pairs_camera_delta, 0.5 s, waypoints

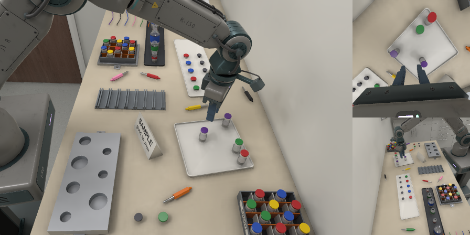R 104 -14 717, -8 68 73, -44 63 -64, 30. Camera 587, 7 -69 -72

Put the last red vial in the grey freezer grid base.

position x=+74 y=+80 z=-63 rotation rx=-0.3 ry=+4.2 rz=+3.8
